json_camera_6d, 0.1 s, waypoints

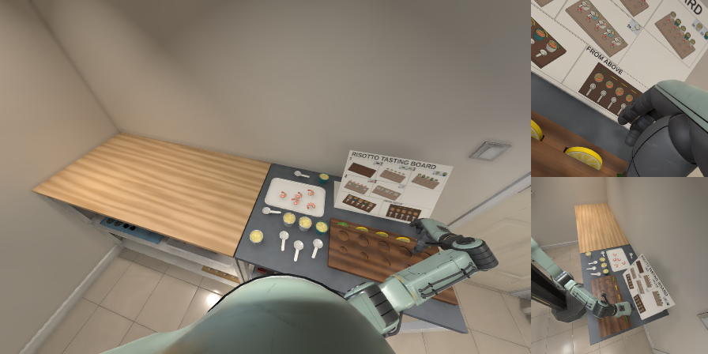R 637 257 752, 8 61 79, 41 -75 53, 85, tips 21 -1 150, 27 118 151, 6 89 146, -13 48 79. Base. Camera 787, 0 -68 -73
{"arm": {"position": [0.637, 0.257, 0.752], "rotation": [-0.911, -0.278, 0.305, 0.405, -0.746, 0.529], "gripper": 0.085, "thumb": [0.021, -0.001, 0.150], "index": [0.027, 0.118, 0.151], "middle": [0.006, 0.089, 0.146], "ring": [-0.013, 0.048, 0.079]}, "base": [0.000, 0.000, 0.000]}

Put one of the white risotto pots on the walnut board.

{"arm": {"position": [0.636, 0.257, 0.752], "rotation": [-0.911, -0.278, 0.305, 0.405, -0.746, 0.529], "gripper": 0.114, "thumb": [0.019, -0.013, 0.147], "index": [0.030, 0.124, 0.150], "middle": [0.008, 0.126, 0.150], "ring": [-0.013, 0.048, 0.079]}, "base": [0.000, 0.000, 0.000]}
